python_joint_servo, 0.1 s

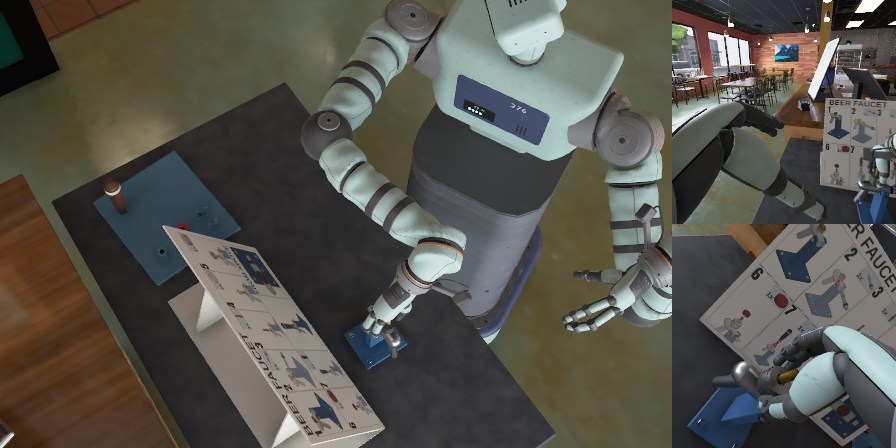R joints 103 25 -74 80 101 -122 142, 575 13 144, 0 -1 -100, 89 -45 1, 34, tips 13 16 104, 21 63 105, 5 63 105. L joints 52 37 34 128 118 -137 107, 457 268 331, 29 -73 -62, -95 -16 -26, 81, tips 13 10 103, 18 -89 104, 3 -89 105. Torso joints 213. Base. Camera 1080 175 1522, -41 -22 -89, -50 86 2
right.servo_j([1.805, 0.444, -1.293, 1.397, 1.765, -2.127, 2.474])
right.gripper.move(0.034)
right.move_thumb(0.013, 0.016, 0.104)
right.move_index(0.021, 0.063, 0.105)
right.move_middle(0.005, 0.063, 0.105)
left.servo_j([0.904, 0.649, 0.591, 2.225, 2.065, -2.385, 1.875])
left.gripper.move(0.081)
left.move_thumb(0.013, 0.010, 0.103)
left.move_index(0.018, -0.089, 0.104)
left.move_middle(0.003, -0.089, 0.105)
torso.move(0.213)
base.move(0.000, 0.000, 0.000)

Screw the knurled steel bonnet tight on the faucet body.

right.servo_j([1.753, 0.488, -1.238, 1.470, 1.664, -2.042, 2.285])
right.move_index(0.021, 0.062, 0.105)
left.servo_j([0.905, 0.649, 0.589, 2.226, 2.064, -2.385, 1.877])
